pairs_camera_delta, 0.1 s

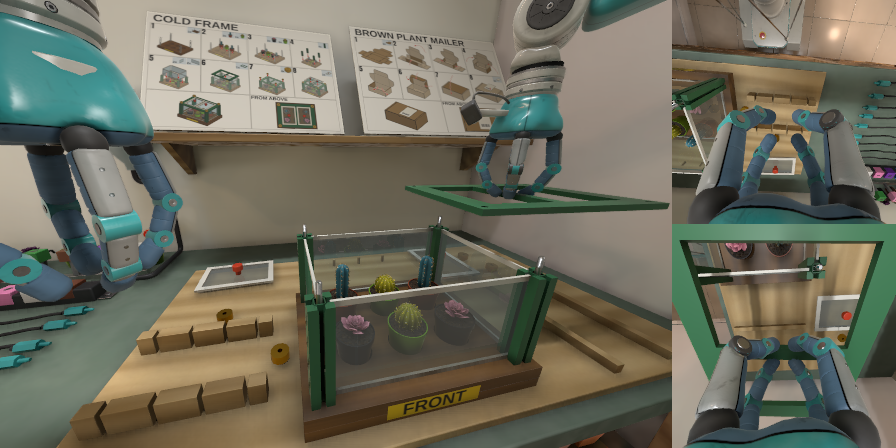R 266 -52 344, 0 96 29, 59 -23 77, 19, tips 0 -16 122, 15 0 123, 0 16 122, -16 0 122. L -155 27 148, 0 96 29, -48 25 -84, 29, tips 0 21 123, 21 0 123, 0 -21 123, -21 0 123. Base. Camera 1109, 0 -96 -29

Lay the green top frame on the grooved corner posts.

R: position x=-60 y=+4 z=-24 rotation rx=+0.0 ry=-0.9 rz=-0.2 grip=-14 thumb thumb_x=+0 thumb_y=+15 thumb_z=-8 index index_x=-24 index_y=+0 index_z=-15 middle middle_x=+0 middle_y=-23 middle_z=-14 ring ring_x=+23 ring_y=+0 ring_z=-14 | L: position x=+0 y=+0 z=+0 grip=+1 thumb thumb_x=+0 thumb_y=+0 thumb_z=+0 index index_x=+0 index_y=+0 index_z=+0 middle middle_x=+0 middle_y=+0 middle_z=+0 ring ring_x=+0 ring_y=+0 ring_z=+0 | base forward=+0 left=+0 turn_left=+0.0
